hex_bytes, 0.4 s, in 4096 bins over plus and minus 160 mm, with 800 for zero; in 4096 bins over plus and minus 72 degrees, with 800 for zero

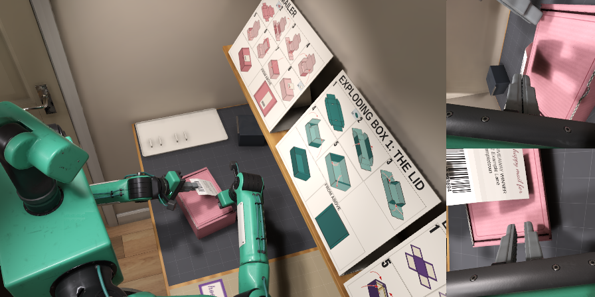R 45 1214 783, -33 91 25, 86 18 48, 12. L -61 1168 822, 76 50 41, -44 86 -24, 0. Base. Camera 1335, 3 76 65, 100 -4 0

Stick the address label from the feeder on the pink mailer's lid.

800800800800800800E507E5967872800800800FFF800800800
